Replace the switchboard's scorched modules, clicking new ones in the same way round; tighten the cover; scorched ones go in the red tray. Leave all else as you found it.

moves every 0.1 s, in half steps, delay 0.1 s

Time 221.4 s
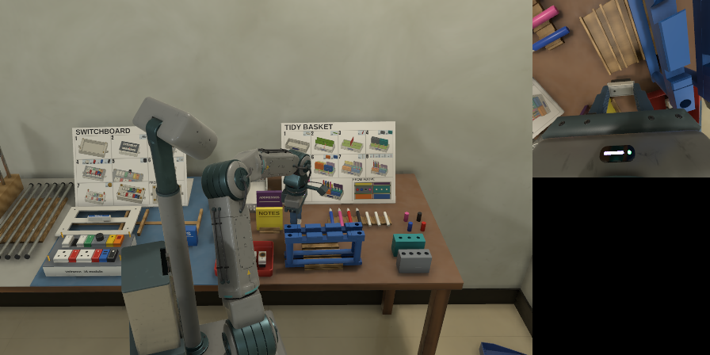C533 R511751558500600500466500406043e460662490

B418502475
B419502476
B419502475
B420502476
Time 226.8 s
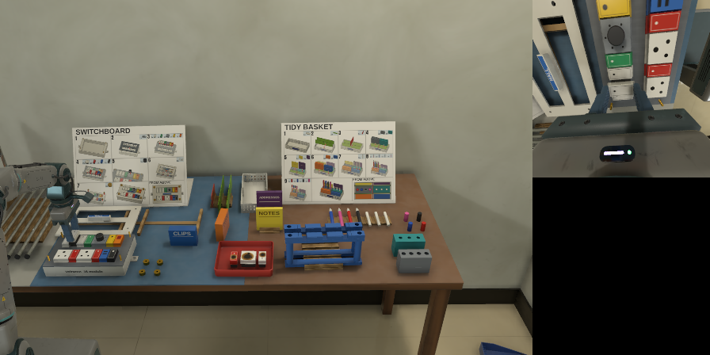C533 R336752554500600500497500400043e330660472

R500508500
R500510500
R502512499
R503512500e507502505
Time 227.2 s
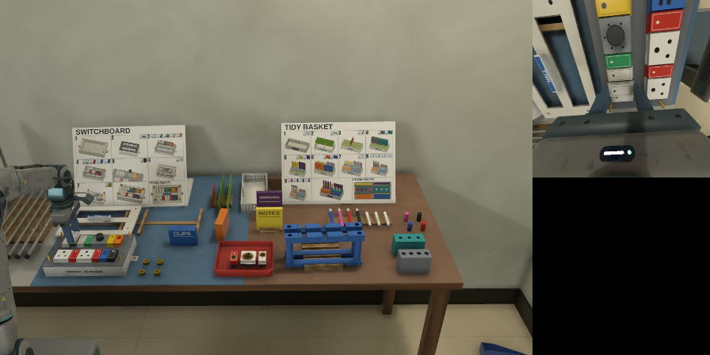C533 R336753554499600500497500400043e330660473

R502514499
R502514499
hold
hold
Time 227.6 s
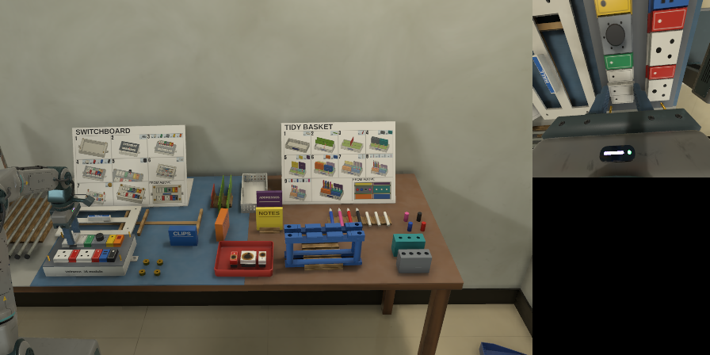C533 R336755554500600500497500400043e331660473

R503504500
hold
hold
R503514500
R503524500
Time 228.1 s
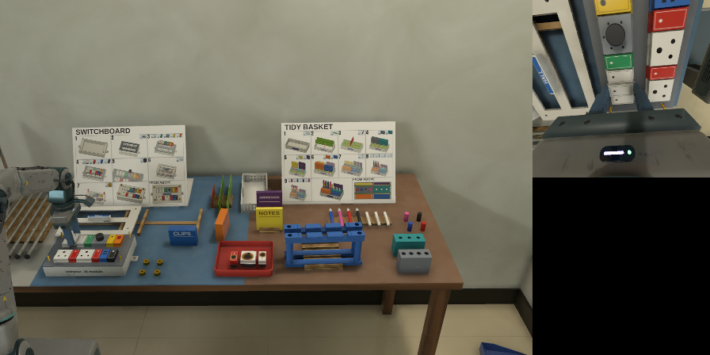C533 R336755554499600500498500400043e331660474

R504532499
R503538500
R503542500
R503540500
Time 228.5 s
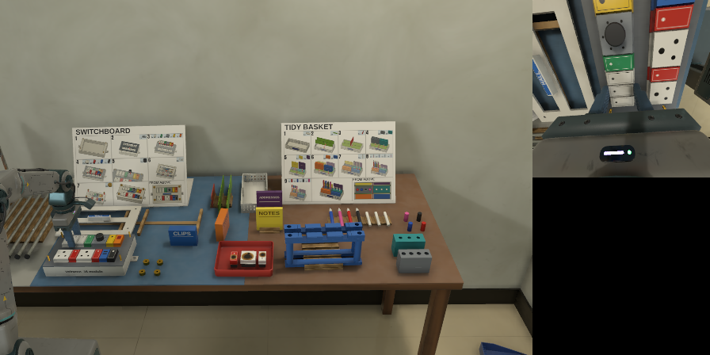C533 R336757554499600501498501400043e331661474

R503542500
R501502504500500500500
hold
hold
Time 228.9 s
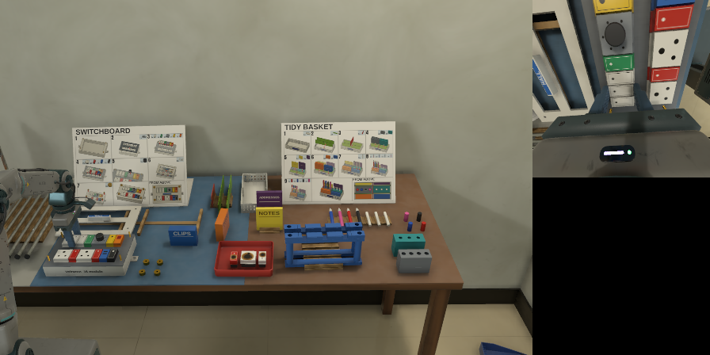C533 R336757554499600500498500400043e331661474

hold
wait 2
R502500499499500498500
R503498497
hold
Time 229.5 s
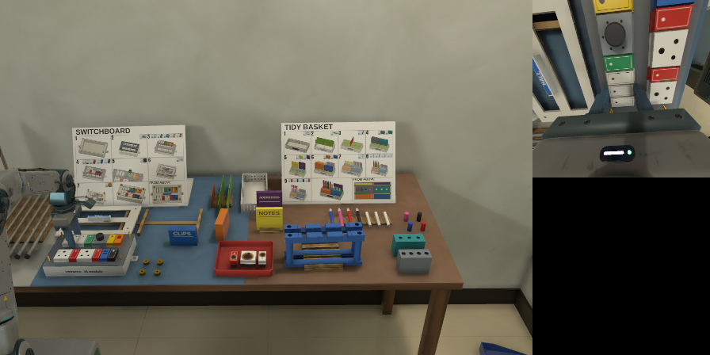C533 R336757554499600500498500400043e331661474

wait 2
R502508499
R502520499
R502530499
R502540499
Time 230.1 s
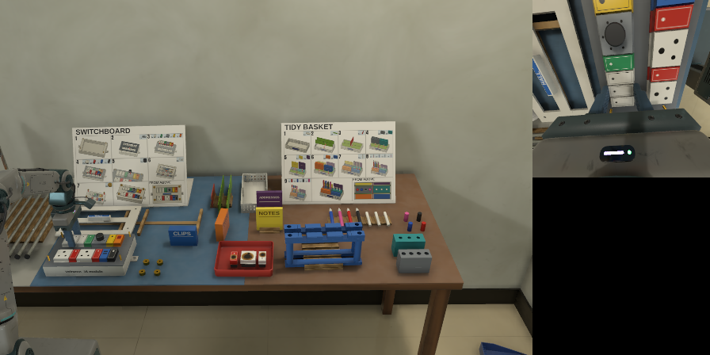C533 R336757554499600501498501400043e331661474

R502548499
R502554499
R501502504500500500500
R501500504
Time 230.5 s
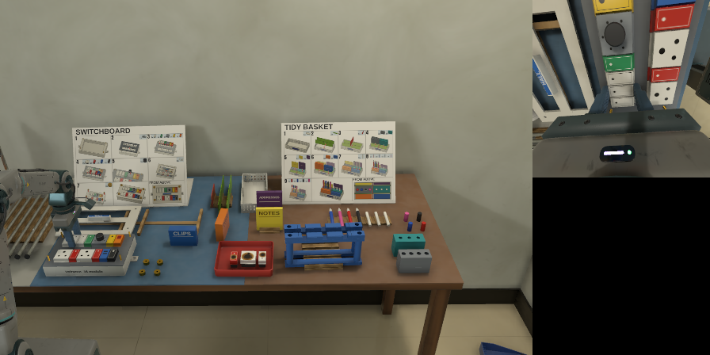C533 R336757554499600501498501400043e331661474

hold
hold
R500500503500500500500
hold
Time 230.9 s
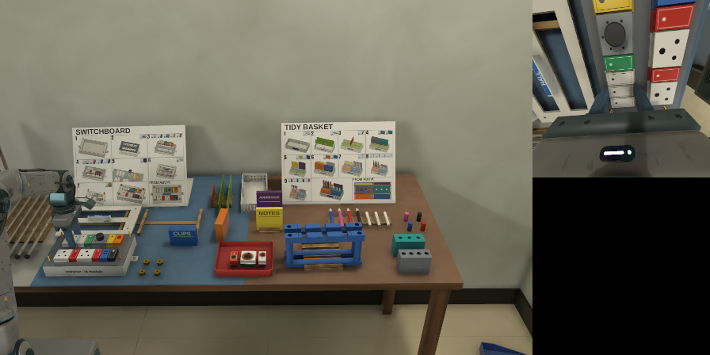C533 R336757554499600501498501400043e331661474

R501496502
R502492499499500498500
R502490499
hold
hold
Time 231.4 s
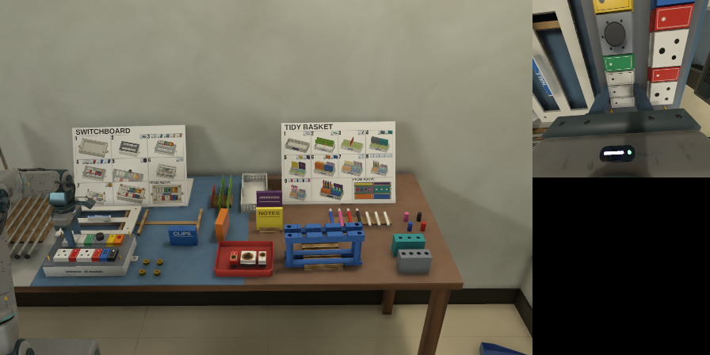C533 R336756554499600501497501400043e331661474

hold
R502504499
R502510499
R502514499
R502510499
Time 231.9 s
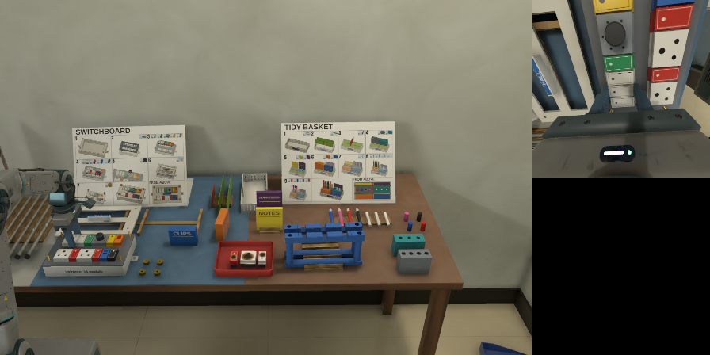C533 R336757554500600501498501400043e331661474

R502506499
R502502499499500498515
hold
R502500499
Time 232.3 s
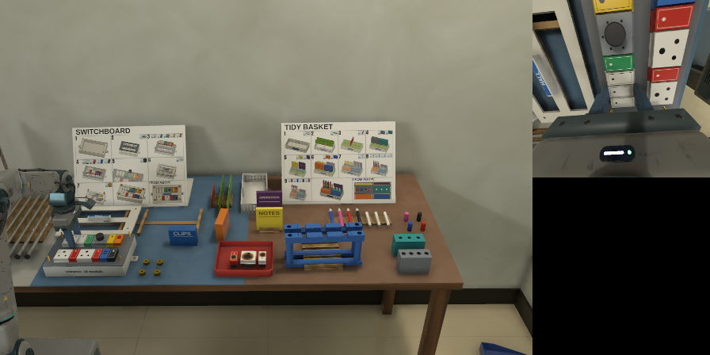C533 R336757554500600500498500400043e331661474

hold
hold
hold
R500498500
R500490500
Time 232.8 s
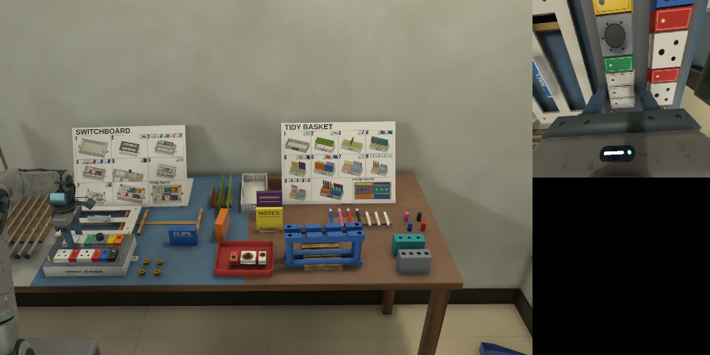C533 R336757554500600500497500400058e331661474

R500476503
R503460516
R506450536500500500470
R514460571
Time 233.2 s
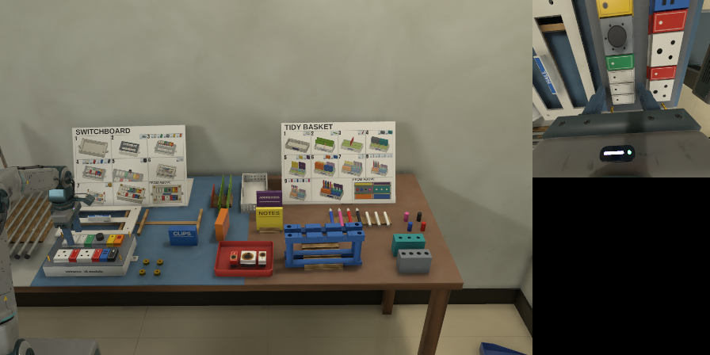C533 R336752556500600500498500400058e331661475

R519478600
R524496619
R524506619
R520518605
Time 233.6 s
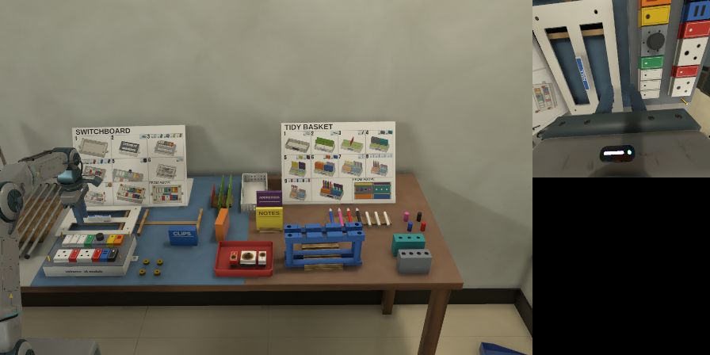C533 R340747576500600500498500400028e334675492

R515532583
R509534549
R506530523
hold
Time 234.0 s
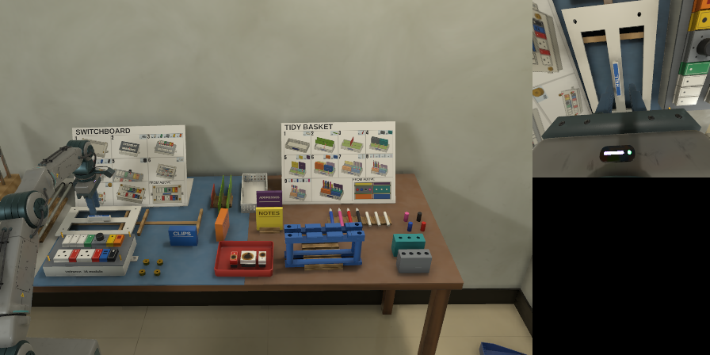C533 R343753590500600499497499400028e337689503

R498506501
hold
hold
hold
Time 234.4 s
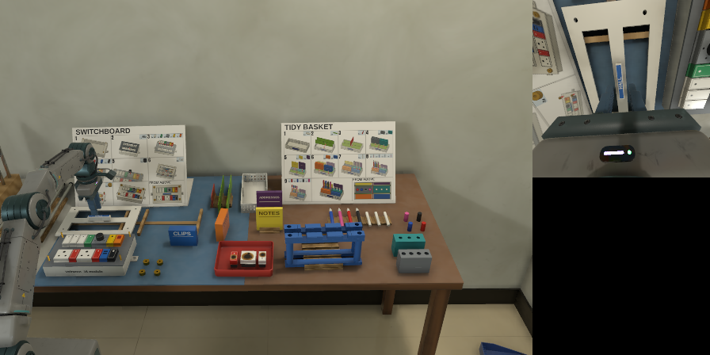C533 R343754591500600500498500400028e336689503

R504514502
R505530503
R505540503
R501534502
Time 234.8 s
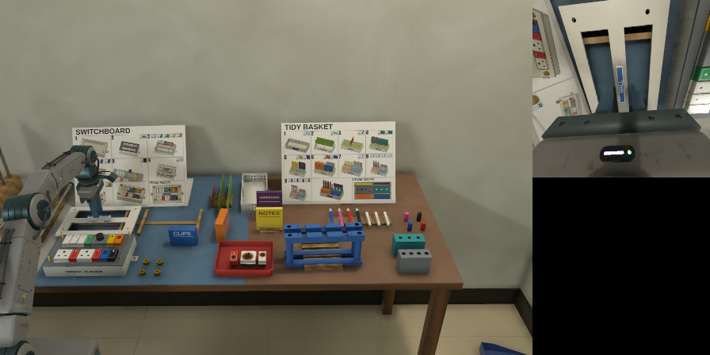C533 R344759591500600500497500400028e337690504

R502520499
hold
R500500500
hold
R500500500500500500472
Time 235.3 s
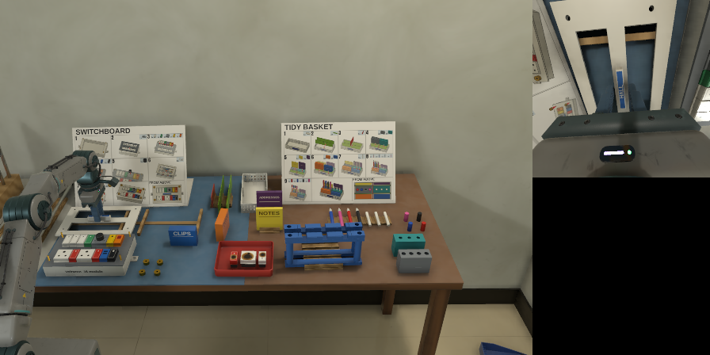C533 R344762591500600500497500400028e337691504

hold
hold
hold
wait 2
R500486500
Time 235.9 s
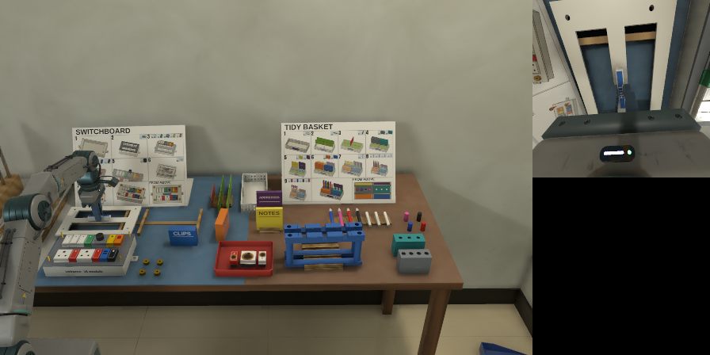C533 R344762591500600500497500400011e337691504

R500470500
R501440494
R503420485
R506410454
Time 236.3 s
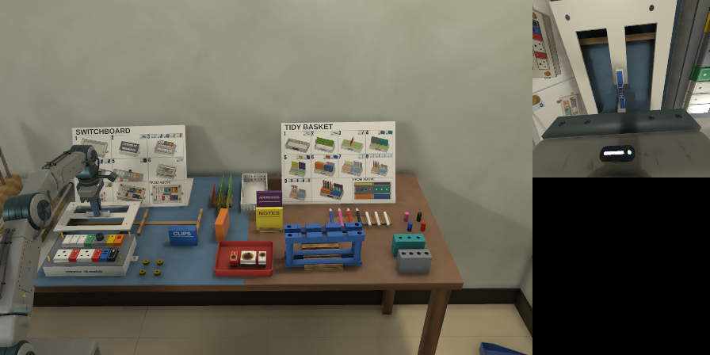C533 R344752590500600500498500400011e337688502

R513420420e489404426
R518446388
R519476374
R520498366
